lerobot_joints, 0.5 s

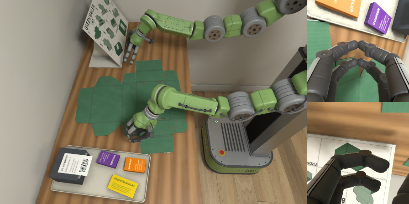R joints 1 38 27 39 143 87 62, 787 -254 79, 51 -19 -84, 2 98 -21, 63, tips 18 25 95, 18 103 128, -18 103 128, -18 22 98. L joints 3 20 35 58 137 96 -24, 722 286 71, 50 26 -82, 84 9 54, 0, tips 18 6 146, 18 -7 146, -18 -7 146, -18 6 146. Torso joints 637. Base. Camera 625 634 867, 1 -55 -83, -100 -2 0
{"right_j1.pos": 0.8, "right_j2.pos": 38.2, "right_j3.pos": 27.0, "right_j4.pos": 39.0, "right_j5.pos": 143.5, "right_j6.pos": 87.0, "right_j7.pos": 61.9, "right_grip.pos": 50, "right_thumb_x.pos": 18.4, "right_thumb_y.pos": 24.7, "right_thumb_z.pos": 94.6, "right_index_x.pos": 18.4, "right_index_y.pos": 103.2, "right_index_z.pos": 128.4, "right_middle_x.pos": -18.4, "right_middle_y.pos": 103.3, "right_middle_z.pos": 128.4, "right_ring_x.pos": -18.4, "right_ring_y.pos": 21.8, "right_ring_z.pos": 97.8, "left_j1.pos": 2.5, "left_j2.pos": 20.2, "left_j3.pos": 34.6, "left_j4.pos": 57.6, "left_j5.pos": 136.7, "left_j6.pos": 96.2, "left_j7.pos": -23.6, "left_grip.pos": 0, "left_thumb_x.pos": 18.4, "left_thumb_y.pos": 6.4, "left_thumb_z.pos": 146.4, "left_index_x.pos": 18.4, "left_index_y.pos": -6.5, "left_index_z.pos": 146.3, "left_middle_x.pos": -18.4, "left_middle_y.pos": -6.6, "left_middle_z.pos": 145.9, "left_ring_x.pos": -18.4, "left_ring_y.pos": 6.5, "left_ring_z.pos": 145.8, "t1.pos": 636.6, "forward.pos": 0.0, "left.pos": 0.0, "turn_left.pos": 0.0}

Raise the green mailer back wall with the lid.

{"right_j1.pos": 0.8, "right_j2.pos": 38.0, "right_j3.pos": 27.5, "right_j4.pos": 39.1, "right_j5.pos": 143.3, "right_j6.pos": 87.4, "right_j7.pos": 61.6, "right_grip.pos": 49, "right_thumb_x.pos": 18.4, "right_thumb_y.pos": 24.7, "right_thumb_z.pos": 94.6, "right_index_x.pos": 18.4, "right_index_y.pos": 103.1, "right_index_z.pos": 127.9, "right_middle_x.pos": -18.4, "right_middle_y.pos": 103.1, "right_middle_z.pos": 127.9, "right_ring_x.pos": -18.4, "right_ring_y.pos": 21.6, "right_ring_z.pos": 98.3, "left_j1.pos": 2.5, "left_j2.pos": 20.1, "left_j3.pos": 34.5, "left_j4.pos": 58.1, "left_j5.pos": 136.5, "left_j6.pos": 96.8, "left_j7.pos": -24.0, "left_grip.pos": 0, "left_thumb_x.pos": 18.4, "left_thumb_y.pos": 4.0, "left_thumb_z.pos": 145.3, "left_index_x.pos": 18.4, "left_index_y.pos": -2.8, "left_index_z.pos": 144.8, "left_middle_x.pos": -18.4, "left_middle_y.pos": -3.5, "left_middle_z.pos": 144.7, "left_ring_x.pos": -18.4, "left_ring_y.pos": 3.4, "left_ring_z.pos": 144.7, "t1.pos": 614.6, "forward.pos": 0.1, "left.pos": 0.0, "turn_left.pos": 0.0}
